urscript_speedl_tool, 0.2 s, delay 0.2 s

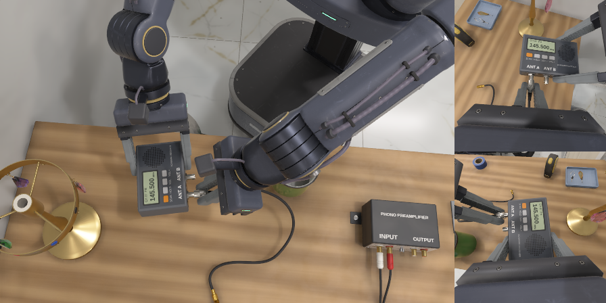R -108 694 238, 7 81 -59, -99 0 -12, 80. L -31 695 187, -54 84 -6, -12 0 99, 13. Camera 815, 1 94 35, 100 -1 0

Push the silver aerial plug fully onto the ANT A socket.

speedl(in_tool([0.000, 0.000, 0.000, 0.00, 0.00, 0.00]), a=5) # right
rq_move(93) # right
speedl(in_tool([0.021, -0.003, 0.019, -0.55, 0.00, -0.24]), a=5) # left
rq_move(254) # left
